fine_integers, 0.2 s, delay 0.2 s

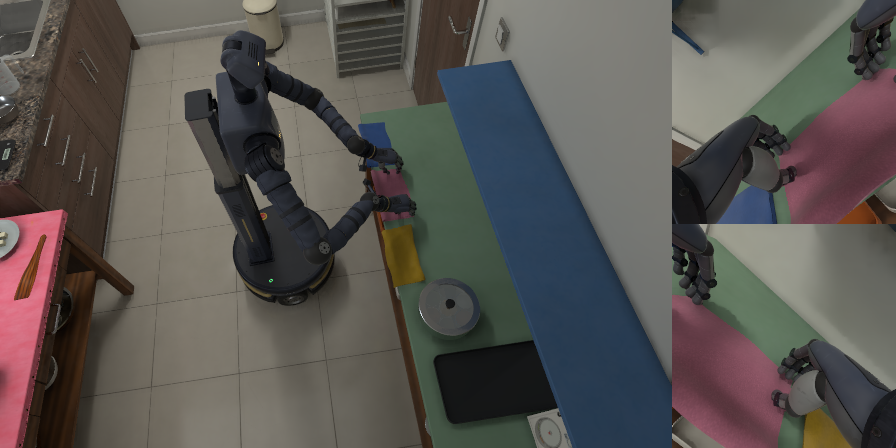R 553 -252 801, 25 4 -97, 96 11 26, 25, tips 15 28 124, 21 68 125, 4 68 125, -13 68 122, -27 70 109. L 559 -55 801, 26 -5 -97, -95 19 -26, 24, tips 15 -28 124, 21 -67 126, 4 -68 126, -12 -68 121, -28 -70 109. Base. Camera 192 -1178 2378, 5 50 -86, 98 -19 -6
55333,-25189,80085,19683,22106,2937,2473,1475,2813,12392,2114,6796,12510,377,6775,12535,-1277,6825,12172,-2713,6989,10903,55927,-5463,80107,-18733,22895,-3024,2447,1466,-2796,12439,2085,-6719,12564,378,-6766,12570,-1244,-6791,12145,-2788,-6959,10932,0,0,0

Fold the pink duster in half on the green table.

54170,-25083,80009,19675,22122,2924,3131,1495,2154,12503,2096,6877,12533,386,6819,12534,-1273,6749,12150,-2734,6952,10922,54473,-5343,79931,-18734,22899,-2998,3177,1508,-2047,12448,2087,-6714,12565,380,-6772,12566,-1295,-6826,12142,-2784,-7015,10945,1,1,2
